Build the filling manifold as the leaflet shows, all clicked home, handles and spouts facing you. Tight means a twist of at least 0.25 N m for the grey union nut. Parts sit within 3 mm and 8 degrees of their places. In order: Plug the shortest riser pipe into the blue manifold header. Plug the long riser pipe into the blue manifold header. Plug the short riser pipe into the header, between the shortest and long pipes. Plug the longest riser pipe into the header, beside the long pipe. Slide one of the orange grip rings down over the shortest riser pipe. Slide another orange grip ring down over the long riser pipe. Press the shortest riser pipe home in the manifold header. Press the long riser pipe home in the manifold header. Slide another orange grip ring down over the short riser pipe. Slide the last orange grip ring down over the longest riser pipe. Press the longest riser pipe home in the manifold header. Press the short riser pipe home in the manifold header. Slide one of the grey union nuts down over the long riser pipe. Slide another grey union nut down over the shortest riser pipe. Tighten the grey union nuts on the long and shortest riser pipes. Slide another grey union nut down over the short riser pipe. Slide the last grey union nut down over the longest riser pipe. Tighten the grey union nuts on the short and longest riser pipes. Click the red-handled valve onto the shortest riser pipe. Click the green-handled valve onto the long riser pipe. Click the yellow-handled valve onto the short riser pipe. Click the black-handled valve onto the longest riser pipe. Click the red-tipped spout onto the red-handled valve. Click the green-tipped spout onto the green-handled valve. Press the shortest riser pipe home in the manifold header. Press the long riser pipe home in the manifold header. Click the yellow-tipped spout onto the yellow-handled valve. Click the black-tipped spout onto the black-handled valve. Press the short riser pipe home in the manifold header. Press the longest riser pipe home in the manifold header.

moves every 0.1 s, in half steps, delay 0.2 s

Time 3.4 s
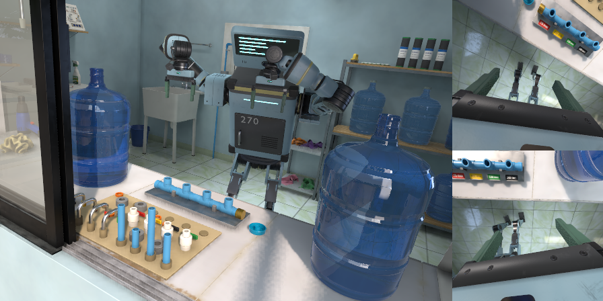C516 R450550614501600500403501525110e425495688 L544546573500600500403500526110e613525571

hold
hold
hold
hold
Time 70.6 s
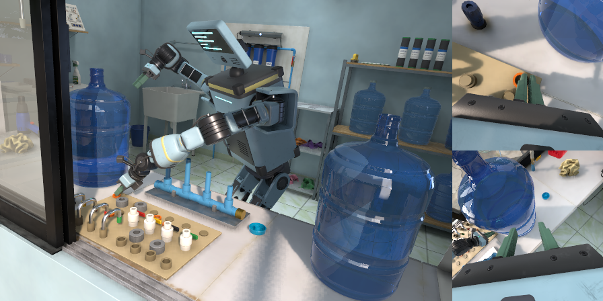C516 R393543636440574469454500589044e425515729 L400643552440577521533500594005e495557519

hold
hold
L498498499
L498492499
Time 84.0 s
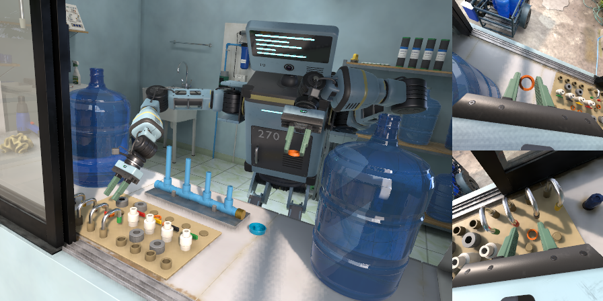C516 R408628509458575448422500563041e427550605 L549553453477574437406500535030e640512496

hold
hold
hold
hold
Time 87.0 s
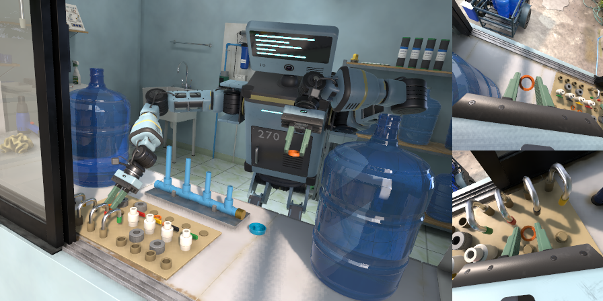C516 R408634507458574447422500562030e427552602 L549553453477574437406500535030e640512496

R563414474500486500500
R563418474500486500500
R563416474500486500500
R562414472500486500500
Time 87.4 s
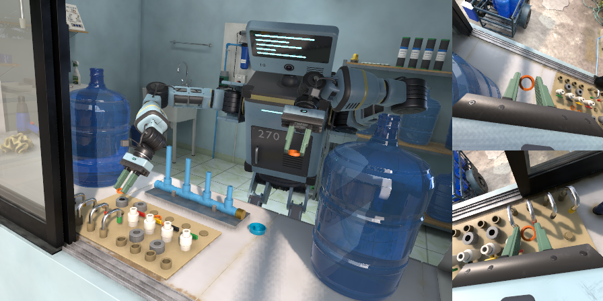C516 R420615502463574444417500555030e427545604 L549553453477574437406500535030e640512496

R562418472502486499500e506462479
R563418474502486499500
R563416474500486500500
R559420475500488500500
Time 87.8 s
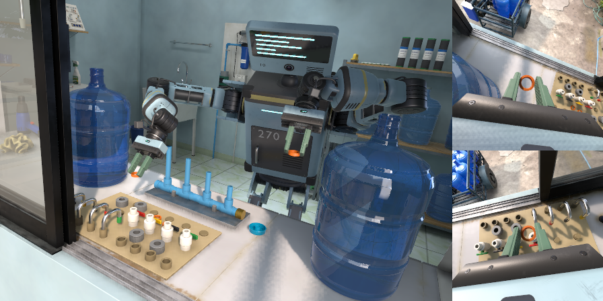C516 R434596496469574440411500546030e428538601 L549553453477574437406500535030e640512496

R555426476500488500500
R543446482500490500500e510472480
R526464490500494500500e510476484
R511484494
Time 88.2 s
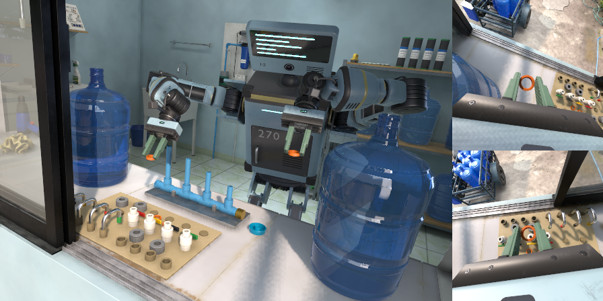C516 R448578491475574438407500537030e430531595 L549553453477574437406500535030e640512496

R504496499
R500498500
hold
hold
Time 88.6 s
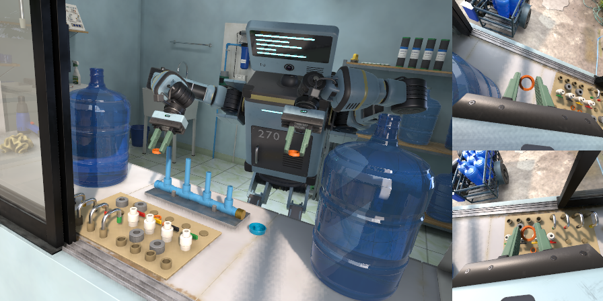C516 R451573489477574437406500534030e431528594 L549553453477574437406500535030e640512496

hold
B497499499
B489495496
B478490491
B467485487
B457481483
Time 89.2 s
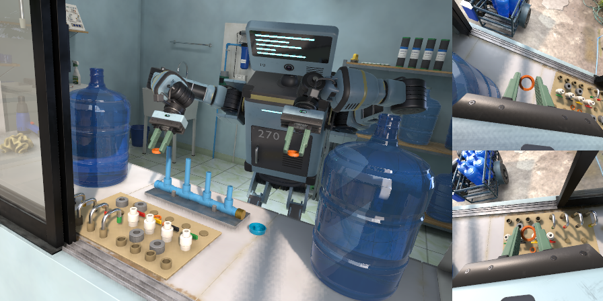C516 R451573491476575438406500535030e431528596 L549554455476575438406500535030e639512498

B449478480
B445476479
B444476478
B445476478
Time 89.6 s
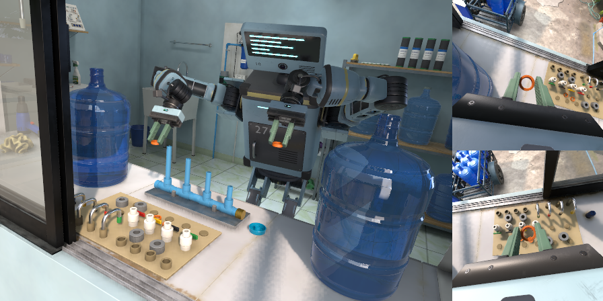C516 R444573518473574439408500540030e429528623 L540553476473575439408500540030e632512514

B447477479
B452479482
B461483485
B470487488
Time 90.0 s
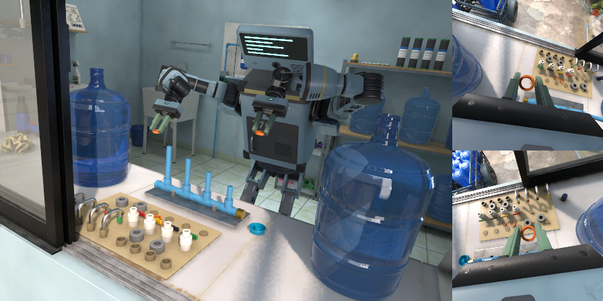C516 R437573554469574440411500546030e429528660 L530553506469574441411500546030e625512538

B480491492
hold
hold
hold
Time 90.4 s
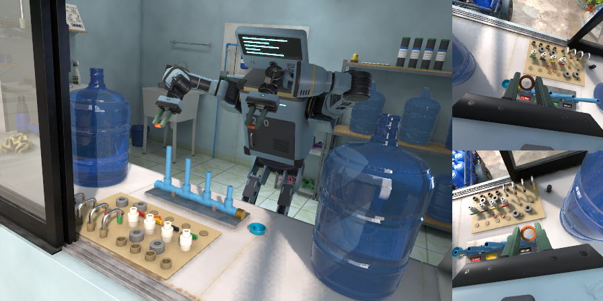C516 R435573575467574441413500549030e431528681 L525553524467574442413500549030e621512551

hold
hold
hold
hold
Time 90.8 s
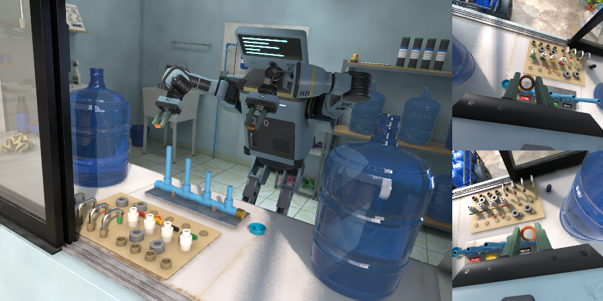C516 R434573574467575442413500549030e431528681 L525553523467575442413500549030e621512551

hold
hold
hold
R512504494 L496512502
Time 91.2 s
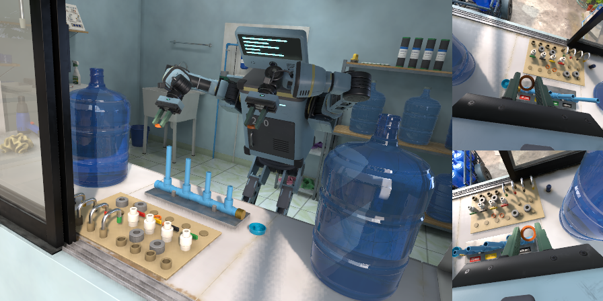C516 R434573575467574442413500549030e431528681 L525553523467574442413500549030e621512551

R527512482 L492530502
R548522467 L487554502
R568528457 L482574505
R580532450e521496422 L479588506e470530490
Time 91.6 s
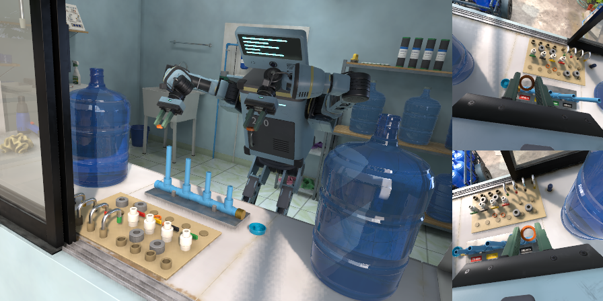C516 R437574573467574442413500549030e431528678 L524556524467574442413500549030e621513551

R581536448e526496415 L477592507
R583536447e530502413 L477594507
R580534450e534508418 L477594507e482528491
R569534458e532512430 L477594507e463550494
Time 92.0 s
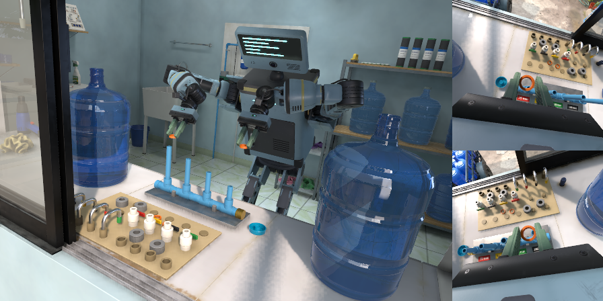C516 R454581562467574442413500549030e435528661 L520575525467574442413500549030e614520548

R549530468e526514449 L477586507e463558494
R527526482e516514470 L481580507
R508516494e507506487 L487560505
R503508501e501504497 L493540504
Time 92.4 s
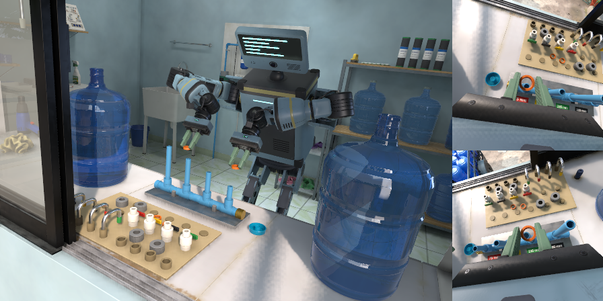C516 R469589553467575442413500549030e442530646 L515595527467574442413500549030e606531547

L498522501
L500508500
R500500500
hold
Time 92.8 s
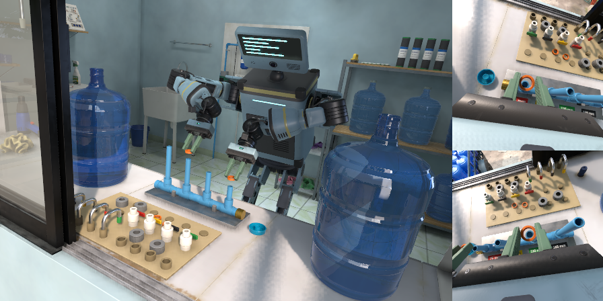C516 R470591552467574442413500549030e443531644 L513605528467574442413500550030e603537547

hold
L500500500
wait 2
R501506497 L500508500499498498500
R501516497 L498516501
R499524498499502498500 L497524499
R498528496 L499528498
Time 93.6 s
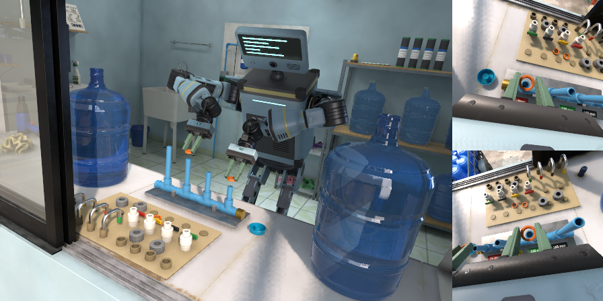C516 R470592552467574442413500549030e443531644 L513606528467574442413500549030e603538547

R501528497 L500528500
R500524500 L500526500
R500518500 L500518500
R500516500 L500512500
